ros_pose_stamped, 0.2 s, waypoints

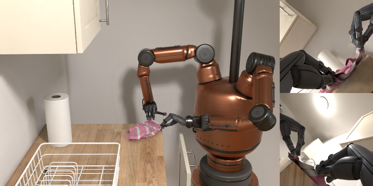R 407 -212 934, 66 64 -40, 29 27 92, 0, tips 12 39 105, 20 40 105, 2 42 106, -11 38 102. L 430 -112 933, 59 -56 -58, -41 40 -82, 0, tips 11 -37 105, 18 -45 106, 3 -36 104, -11 -39 102. Camera 1668 1024 1694, -65 -68 -33, -72 69 -1
right_pose: {position: {x: 0.4066, y: -0.2121, z: 0.9337}, orientation: {x: 0.330, y: 0.769, z: 0.504, w: 0.212}}
right_gripper: {position: 0.0000}
right_thumb: {thumb_x: 0.0119, thumb_y: 0.0386, thumb_z: 0.1048}
right_index: {index_x: 0.0204, index_y: 0.0400, index_z: 0.1049}
right_middle: {middle_x: 0.0021, middle_y: 0.0421, middle_z: 0.1058}
right_ring: {ring_x: -0.0108, ring_y: 0.0378, ring_z: 0.1023}
left_pose: {position: {x: 0.4304, y: -0.1116, z: 0.9328}, orientation: {x: -0.346, y: 0.817, z: -0.422, w: 0.185}}
left_gripper: {position: 0.0000}
left_thumb: {thumb_x: 0.0114, thumb_y: -0.0366, thumb_z: 0.1047}
left_index: {index_x: 0.0176, index_y: -0.0448, index_z: 0.1062}
left_middle: {middle_x: 0.0029, middle_y: -0.0357, middle_z: 0.1040}
left_ring: {ring_x: -0.0108, ring_y: -0.0386, ring_z: 0.1022}

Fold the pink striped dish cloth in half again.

right_pose: {position: {x: 0.4347, y: -0.2167, z: 0.9900}, orientation: {x: 0.387, y: 0.812, z: 0.425, w: 0.103}}
right_thumb: {thumb_x: 0.0148, thumb_y: 0.0606, thumb_z: 0.0951}
right_index: {index_x: 0.0159, index_y: 0.0288, index_z: 0.0999}
right_middle: {middle_x: 0.0038, middle_y: 0.0344, middle_z: 0.1019}
left_pose: {position: {x: 0.4487, y: -0.1078, z: 0.9898}, orientation: {x: -0.392, y: 0.828, z: -0.390, w: 0.092}}
left_thumb: {thumb_x: 0.0152, thumb_y: -0.0580, thumb_z: 0.0952}
left_index: {index_x: 0.0155, index_y: -0.0279, index_z: 0.0994}
left_middle: {middle_x: 0.0040, middle_y: -0.0322, middle_z: 0.1018}
left_ring: {ring_x: -0.0108, ring_y: -0.0393, ring_z: 0.1022}
